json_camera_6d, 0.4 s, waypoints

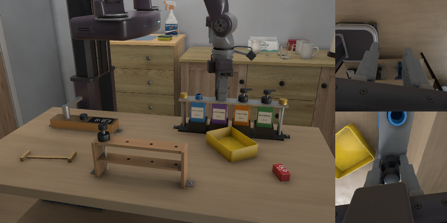R 173 -54 981, 2 93 38, -6 -38 92, 29. L 248 -367 1560, 2 93 38, 90 15 -40, 39. Base. Camera 453, -2 -93 -38
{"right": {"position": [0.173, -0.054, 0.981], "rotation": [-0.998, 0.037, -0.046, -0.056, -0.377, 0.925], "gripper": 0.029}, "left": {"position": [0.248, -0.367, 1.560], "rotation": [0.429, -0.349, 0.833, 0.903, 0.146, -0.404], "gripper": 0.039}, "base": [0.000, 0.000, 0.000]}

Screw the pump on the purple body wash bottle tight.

{"right": {"position": [0.173, -0.054, 0.981], "rotation": [-0.999, 0.029, -0.029, -0.038, -0.378, 0.925], "gripper": 0.040}, "left": {"position": [0.248, -0.367, 1.560], "rotation": [0.429, -0.349, 0.833, 0.903, 0.146, -0.404], "gripper": 0.039}, "base": [0.000, 0.000, 0.000]}
